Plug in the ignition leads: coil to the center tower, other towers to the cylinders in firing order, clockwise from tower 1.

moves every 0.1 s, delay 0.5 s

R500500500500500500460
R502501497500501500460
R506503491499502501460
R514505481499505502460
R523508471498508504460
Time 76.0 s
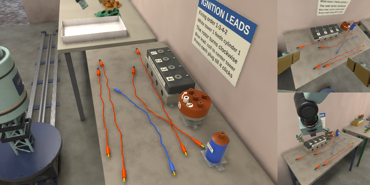C540 R445589530551581471470485406176e332438508

R529510463498509505460
R532512458498510505460
R533511455498511505460
R534511455498511504460
R534512455498510504460
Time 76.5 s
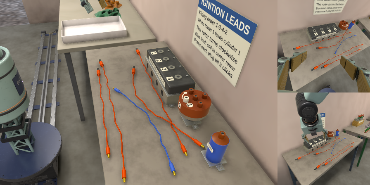C540 R449591524547582468465483408128e335439508

R533511455498510504471
R534511455499509503500
R534512456499509503500
R533511455500508503500
R535512456500508502500
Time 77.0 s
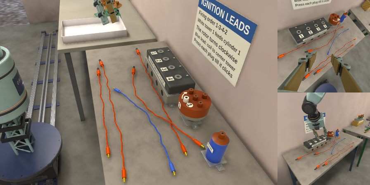C540 R466597502530586459451477416055e356444508

R533512454501507502500
R534512455501507501500
R534512455502506501500
R534511456502506500500
R534511455503505500500
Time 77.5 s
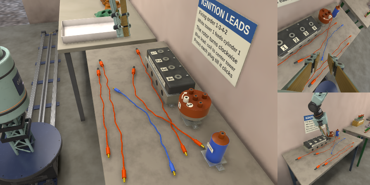C540 R484603478515589457440473425034e378453501

R535512455503505500500
R535512455503505499500
R534512456503504498500
R534512455503503498500
R535512455504502498500
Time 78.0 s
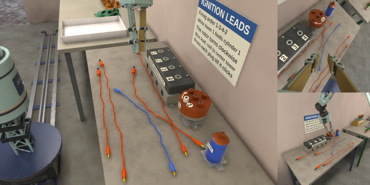C540 R502609454505592461432474432034e398465489

R535513456504502497500
R534512455504502496500
R534512455504502496500
R535512455504501495500
R535513456504500494500
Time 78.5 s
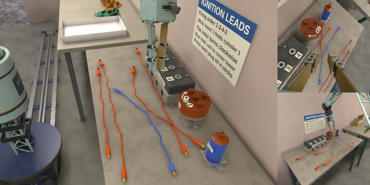C540 R520616431500595469427479435034e415479474

R535514457503500494500
R534518457503500494500
R533522459504499494500
R527529465504498495500
R520537475504497497500
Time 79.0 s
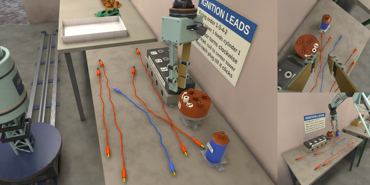C540 R538622407502598478424488437034e428498456

R513535487503498498500
R507526495501499498500
R502512500
hold
hold
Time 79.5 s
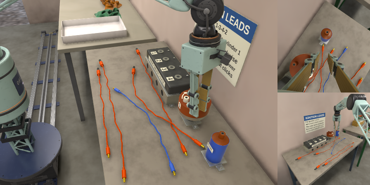C540 R554634386507599487424497435034e439522439

R500501501
R500507500
R500514499501500499500
R500522498502500497500
R499527497502500496500
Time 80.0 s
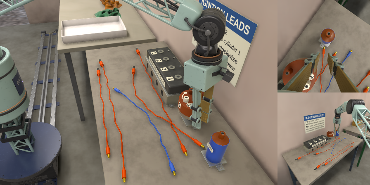C540 R556643384509599490425500434034e442531434

R499530498501500496500
R499530498501500496500
R501529498501500495500
R502527498
R502523499500500498500
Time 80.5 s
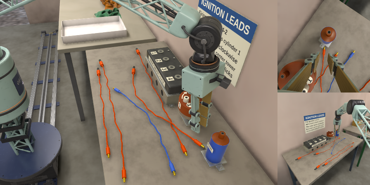C540 R556650383511599491425503434034e442532433

R502518500500500499466
R500510500
R500504500
R500501500
hold
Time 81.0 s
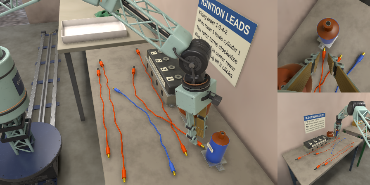C540 R557666382517598492425508434034e442534430

hold
hold
hold
R499494500
R497487500
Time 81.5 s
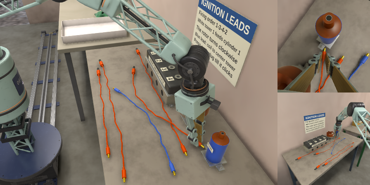C540 R557670382518598492425509434015e443537430

R494475500502502499500
R492469500505505498500
R492470501509508497500
R495477502513510496500
R496483503515511496500
R495483503516511496500
R495482504516510496500
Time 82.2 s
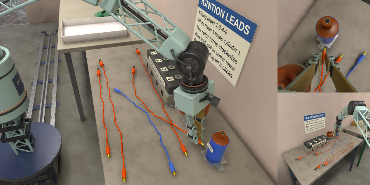C540 R556665382519598493425510435014e441532430

R494482505517510496500
R494483506517511496500
R494484507517511496500
R494485508517510496500
R495485508517510496500
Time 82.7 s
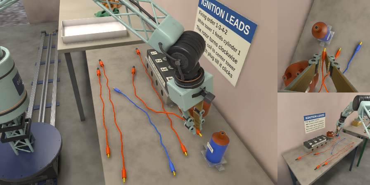C540 R553652383526596508415527454014e434523424

R494486509517510497500
R494486511517509497500
R494486511517509497500
R494487512518509497500
R494489513518509498500
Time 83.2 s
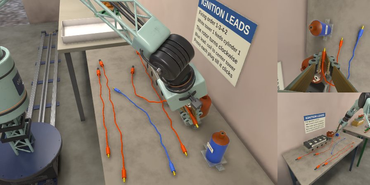C540 R549643387536589528411542481014e426517417

R494489513517509498500
R494490513517510498500
R494490514517510499500
R494490514517509499500
R495491514517509499500
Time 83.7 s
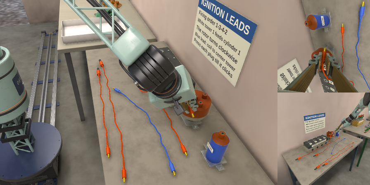C540 R546635393548576544413548512014e420513412

R496492515517509499500
R496492516517509499500
R497492517517509499500
R499493517516509499500
R502494518516509499500
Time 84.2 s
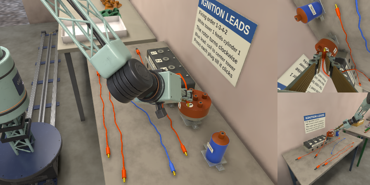C540 R543630400559560554419542541014e415509409

R503495519516510499500
R507497518516510499500
R510500517516510499500
R515504515515511499500
R516506514513511498500
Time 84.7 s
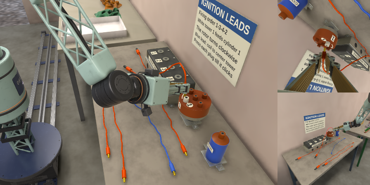C540 R541626408571542557430527566014e414507409

R516507511509507498500
R512506507
R507503503
R502501501501500500500
hold
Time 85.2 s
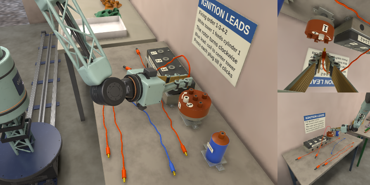C540 R545624417581527553444508582014e418509413

hold
hold
hold
R500505500
R501509500
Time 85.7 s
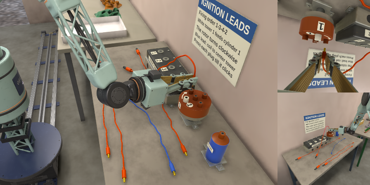C540 R551627421585519548451500587014e422513415

R501510500
R500508501
R499506500499501500500
R500505500
R500504500
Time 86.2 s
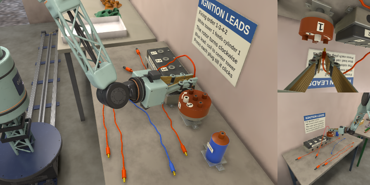C540 R551628421585519548451500587014e423514415

R500504500
R500503500
hold
hold
hold
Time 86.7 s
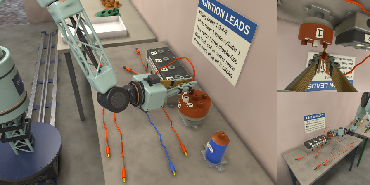C540 R551632421586519548451500587014e424516414

R500506500
R500510500
R500513500
R500514500
R500518500
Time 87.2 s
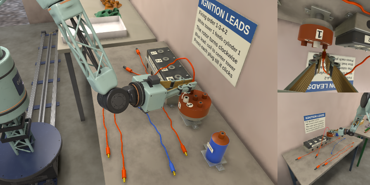C540 R551633421586519548451500587014e424517414

R500519500
R500520500
hold
hold
hold
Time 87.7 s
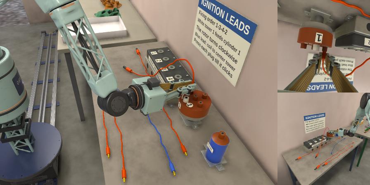C540 R551635421586518548451501587014e426520413

R500508500
R501503500
R501499500
R501497500
R500497500
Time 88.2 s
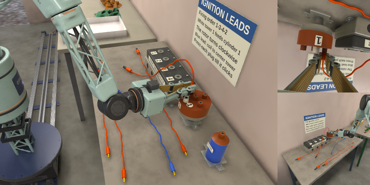C540 R551637421586516548451500587014e427522412

hold
hold
R500499500500499500512
R500500499
R499501499
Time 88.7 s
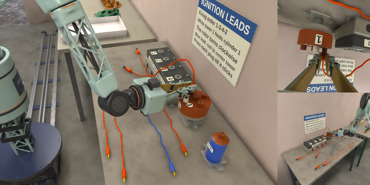C540 R551636421585520548451500587014e426520414

R497501499
R494499497501501500500
R489495494502502501500
R480492491504502504500
R473489490506501508500
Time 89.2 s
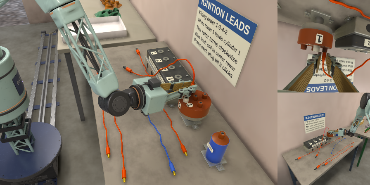C540 R551636421585520548451500587026e425519413

R471490494509499511500
R473493501511498514512
R476496509512497516500
R477497515512497516500
R480500519511497516500
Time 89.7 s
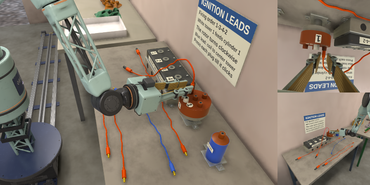C540 R545634418586521547453495588026e422516412

R482501522510497517500
R484503524509496518500
R485503526509496518500
R486504528508497518500
R487505529507497519500
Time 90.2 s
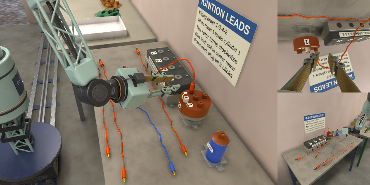C540 R531631421578532553457465583038e414505412

R487505528505498519500
R487505528504498519500
R487504529504499519500
R487504529503500520500
R486504530501500520500
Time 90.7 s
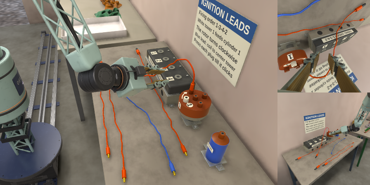C540 R523632435564544562469440574038e412498418

R486504530500500519500
R487505530499501519500
R486505530498502519500
R485504531497502519500
R485505531495503519500
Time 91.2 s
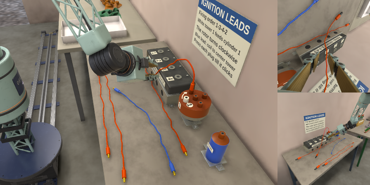C540 R515634450546559567493428569038e413493428

R485505531494504519500
R485504532493504518500
R485505532492505517500
R484505534491505516500
R484505534490506515500
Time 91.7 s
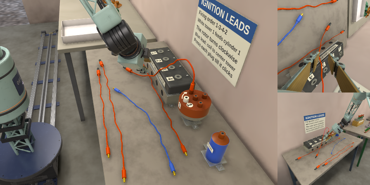C540 R508637466526573563520432570038e414487441

R484506534489507515500
R484508534487507514500
R484510534486507512500
R485515533486508511500
R486519530486509510500
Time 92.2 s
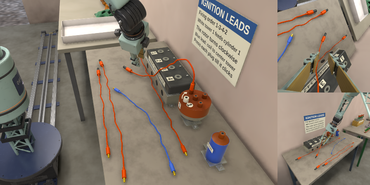C540 R500640483508586550546452575038e415482459

R489526523487510508500
R491529516488509507500
R495526507492506505500
R499519503496502503500
R499508500
